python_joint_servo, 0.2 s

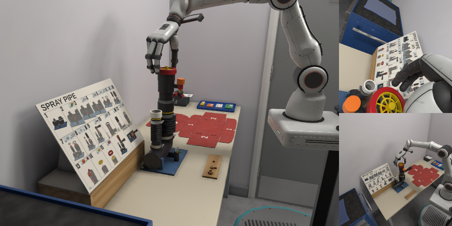R joints 6 19 80 14 78 -96, 681 67 409, 1 0 -100, 54 84 1, 100, tips 21 6 177, 34 126 178, 8 127 178, -14 57 94, -30 55 84. Torso joints 568. Base. Camera 526 1194 586, 11 -94 -32, -99 -12 1
arm.servo_j([0.101, 0.337, 1.400, 0.247, 1.355, -1.673])
arm.gripper.move(0.100)
arm.move_thumb(0.021, 0.006, 0.177)
arm.move_index(0.034, 0.126, 0.178)
arm.move_middle(0.008, 0.127, 0.178)
arm.move_ring(-0.014, 0.057, 0.094)
arm.move_little(-0.030, 0.055, 0.084)
torso.move(0.568)
base.move(0.000, 0.000, 0.000)

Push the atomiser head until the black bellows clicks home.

arm.servo_j([0.111, 0.406, 1.306, 0.205, 1.517, -1.858])
arm.move_thumb(0.021, 0.005, 0.177)
arm.move_index(0.034, 0.127, 0.178)
